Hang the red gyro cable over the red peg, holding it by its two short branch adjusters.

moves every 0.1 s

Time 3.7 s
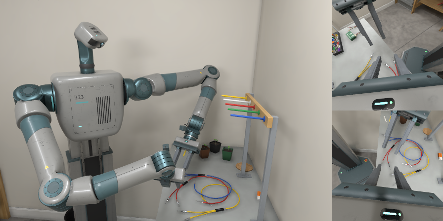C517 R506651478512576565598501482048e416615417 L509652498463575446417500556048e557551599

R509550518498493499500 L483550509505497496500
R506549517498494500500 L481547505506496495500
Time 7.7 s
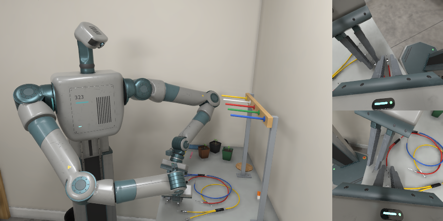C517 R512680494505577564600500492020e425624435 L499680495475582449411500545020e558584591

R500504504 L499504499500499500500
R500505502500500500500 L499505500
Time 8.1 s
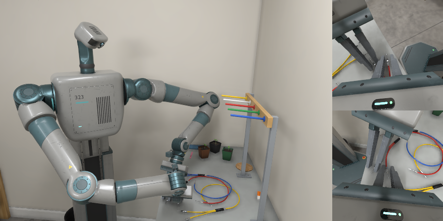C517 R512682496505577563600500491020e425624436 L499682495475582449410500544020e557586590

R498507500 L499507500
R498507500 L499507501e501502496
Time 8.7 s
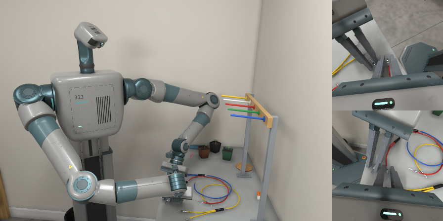C517 R512683496505577564600500491019e425624436 L499683495475582449410500544020e557586590

hold
hold
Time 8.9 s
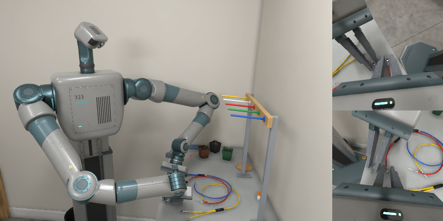C517 R512683496505577564600500491020e425624436 L499683495475582449410500544020e557586590

R498499500500500500480 L498500500500500500480
hold
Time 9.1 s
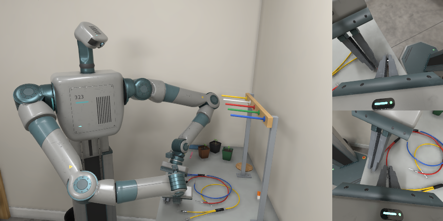C517 R512683495505577564600501491006e425624436 L499683495475582449410500544007e557586590

hold
L499501500
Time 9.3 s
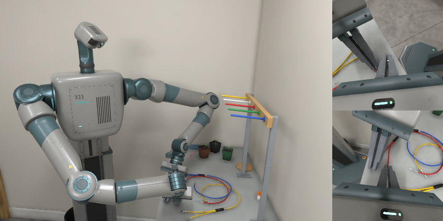C517 R512683495505577564600501491006e425624436 L499683495475582449410500544006e557586590

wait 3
R499499501 L499500501
R499496502500501500500 L499496501500501499500
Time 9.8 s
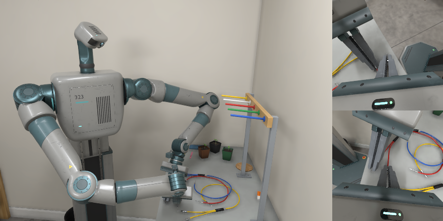C517 R512683495505577564600500491006e425624436 L499683495475582449410500544006e557586590

R500490503500502500500 L500491502
R501480505501504499500 L501480504500503500500
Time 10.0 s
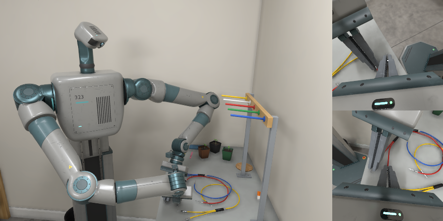C517 R512682496505577563600501491006e425624436 L499682495475582449410500545006e557586590

R502469506502506499500 L502470506501505500500
R506458507502507499500 L506459508501508500500
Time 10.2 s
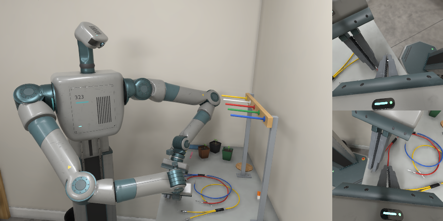C517 R513678496508577564599500488006e424624434 L500678496474583450411500546006e558581591

R510450508502507499500 L511450509500510500500
R514444507502507500500 L517445510500511500500
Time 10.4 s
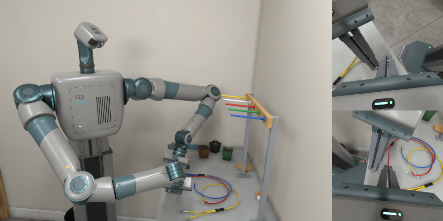C517 R514672497510576564599500484006e425622433 L501673497472583452413500550006e559573593

R517442506502507500500 L521443510499511500500
R519440504502507499500 L524441509499511501500
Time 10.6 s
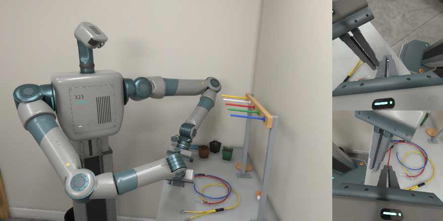C517 R517661499513576564598500479006e427618431 L505661499469583454418500557006e559563596

R521438503502506499500e519476499 L526438507499510501500
R521436499503507499500 L526435505499506501500
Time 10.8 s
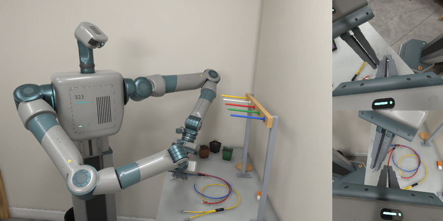C517 R521651499516575564597500476006e430614430 L510652501466583456421500561006e557552599

R520434496503507499500 L525433502499501501500
R519432491503508499500 L524431499499494501500
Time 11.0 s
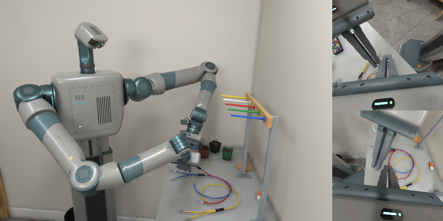C517 R524643499518574565596500473006e433610430 L513644501465583456422500563006e553542602

R517431487503509499500 L523430495499488501500
R516429484503509498500 L522430493499484501500e471460525
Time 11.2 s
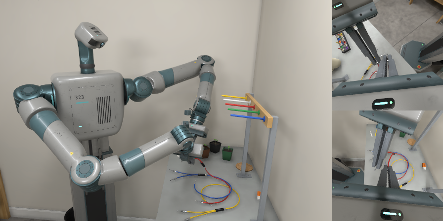C517 R528629497522573565594501467006e435604428 L519629501467582454419500558006e549533606

R515428483503509498500 L522430491499481501500
R515429484503509498500 L522430492499480501500
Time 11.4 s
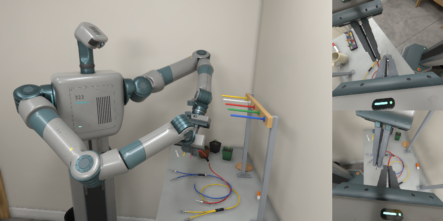C517 R531617494526572565593500462006e437598426 L523618499472582450413500550006e544526610

R514430486503509498500 L522431494499479501500
R513431491503507498500e510456492 L522431498499478500500
